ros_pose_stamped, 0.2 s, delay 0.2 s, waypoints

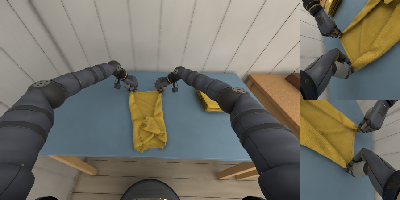R 713 -75 19, 25 -6 -97, 16 99 -2, 0, tips 15 37 125, 17 51 125, 6 45 63, -10 43 56, -22 42 51. L 696 129 45, 22 22 -95, -16 97 18, 0, tips 16 -39 123, 16 -56 124, 6 -45 63, -10 -43 56, -22 -42 51. Base. Head 0 48. Camera 129 0 578, 67 0 -74, 0 -100 0
right_pose: {position: {x: 0.7125, y: -0.0747, z: 0.0195}, orientation: {x: 0.080, y: 0.988, z: -0.022, w: 0.128}}
right_gripper: {position: 0.0000}
right_thumb: {thumb_x: 0.0147, thumb_y: 0.0373, thumb_z: 0.1255}
right_index: {index_x: 0.0166, index_y: 0.0510, index_z: 0.1255}
right_middle: {middle_x: 0.0063, middle_y: 0.0451, middle_z: 0.0625}
right_ring: {ring_x: -0.0100, ring_y: 0.0428, ring_z: 0.0558}
right_little: {little_x: -0.0218, little_y: 0.0416, little_z: 0.0511}
left_pose: {position: {x: 0.6961, y: 0.1287, z: 0.0449}, orientation: {x: -0.067, y: 0.985, z: 0.102, w: 0.121}}
left_gripper: {position: 0.0000}
left_thumb: {thumb_x: 0.0157, thumb_y: -0.0389, thumb_z: 0.1228}
left_index: {index_x: 0.0163, index_y: -0.0556, index_z: 0.1240}
left_middle: {middle_x: 0.0064, middle_y: -0.0450, middle_z: 0.0630}
left_ring: {ring_x: -0.0101, ring_y: -0.0430, ring_z: 0.0563}
left_little: {little_x: -0.0216, little_y: -0.0418, little_z: 0.0509}
base: {forward: 0.0000, left: 0.0000, turn_left: 0.000}
head: {pan: 0.000, tilt: 0.838}

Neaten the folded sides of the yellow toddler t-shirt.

right_pose: {position: {x: 0.7125, y: -0.0757, z: 0.0202}, orientation: {x: 0.084, y: 0.988, z: -0.019, w: 0.128}}
right_thumb: {thumb_x: 0.0171, thumb_y: 0.0584, thumb_z: 0.1177}
right_index: {index_x: 0.0200, index_y: 0.0336, index_z: 0.1184}
right_middle: {middle_x: 0.0063, middle_y: 0.0449, middle_z: 0.0631}
right_ring: {ring_x: -0.0103, ring_y: 0.0426, ring_z: 0.0557}
right_little: {little_x: -0.0215, little_y: 0.0416, little_z: 0.0511}
left_pose: {position: {x: 0.6979, y: 0.1092, z: 0.0410}, orientation: {x: -0.065, y: 0.983, z: 0.123, w: 0.122}}
left_thumb: {thumb_x: 0.0165, thumb_y: -0.0513, thumb_z: 0.1179}
left_index: {index_x: 0.0182, index_y: -0.0439, index_z: 0.1192}
left_middle: {middle_x: 0.0064, middle_y: -0.0450, middle_z: 0.0629}
left_ring: {ring_x: -0.0103, ring_y: -0.0432, ring_z: 0.0561}
left_little: {little_x: -0.0212, little_y: -0.0418, little_z: 0.0508}
base: {forward: -0.0001, left: 0.0000, turn_left: 0.000}
head: {pan: -0.003, tilt: 0.820}
